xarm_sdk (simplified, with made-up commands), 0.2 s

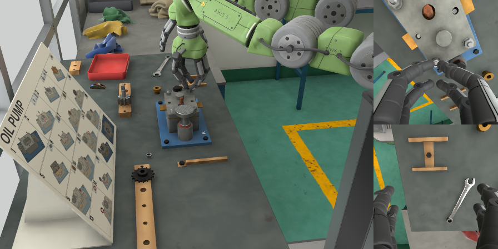R 444 -432 111, 0 0 -100, 100 1 0, 126, tips 18 -74 147, 18 74 146, -18 74 147, -18 -75 147. L 452 -177 95, -5 -8 -100, 84 -54 0, 4, tips 18 9 147, 18 -10 147, -18 -10 146, -18 9 147. Base. Camera 584 834 606, -10 -84 -54, -99 12 -2
right.set_servo_cartesian([444.4, -432.5, 111.0, -179.8, 0.0, 90.5])
right.set_gripper_position(850)
right.move_thumb(18.4, -74.1, 146.8)
right.move_index(18.4, 73.9, 146.5)
right.move_middle(-18.4, 73.6, 146.6)
right.move_ring(-18.4, -74.5, 146.8)
left.set_servo_cartesian([452.2, -176.6, 95.0, 179.9, 5.6, 57.3])
left.set_gripper_position(24)
left.move_thumb(18.2, 9.4, 146.9)
left.move_index(18.4, -10.1, 147.3)
left.move_middle(-18.4, -9.6, 146.3)
left.move_ring(-18.4, 9.1, 146.8)
base.move(0.0, 0.0, 0.0)

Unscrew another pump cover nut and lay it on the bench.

right.set_servo_cartesian([444.4, -432.4, 111.0, -179.8, 0.0, 90.5])
right.move_thumb(18.4, -74.3, 146.0)
right.move_index(18.4, 73.5, 146.7)
right.move_middle(-18.4, 74.5, 146.9)
right.move_ring(-18.4, -74.4, 146.9)
left.set_servo_cartesian([449.4, -175.0, 93.3, 180.0, 5.6, 45.8])
left.set_gripper_position(27)
left.move_thumb(18.2, 11.5, 146.9)
left.move_index(18.4, -10.1, 146.3)
left.move_middle(-18.4, -5.6, 146.3)
left.move_ring(-18.4, 4.1, 146.8)
base.move(0.1, 0.1, 0.0)
